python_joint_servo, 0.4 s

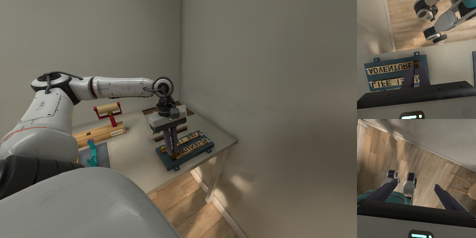R joints 135 51 -94 128 -48 97 -101, 273 -182 226, 0 0 -100, 0 -100 0, 128. L joints 126 78 -123 120 -73 85 116, 351 319 69, -5 -18 -98, -97 23 0, 13. Torso joints 242. Base. Head 45 34. Camera 132 63 450, 58 59 -56, 71 -70 0
right.servo_j([2.361, 0.889, -1.642, 2.232, -0.841, 1.691, -1.770])
right.gripper.move(0.128)
left.servo_j([2.207, 1.367, -2.141, 2.098, -1.273, 1.483, 2.021])
left.gripper.move(0.013)
torso.move(0.242)
base.move(0.000, 0.000, 0.000)
head.move(0.791, 0.590)

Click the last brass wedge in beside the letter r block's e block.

left.servo_j([2.198, 1.354, -2.141, 2.092, -1.283, 1.469, 2.032])
left.gripper.move(0.000)
head.move(0.789, 0.589)
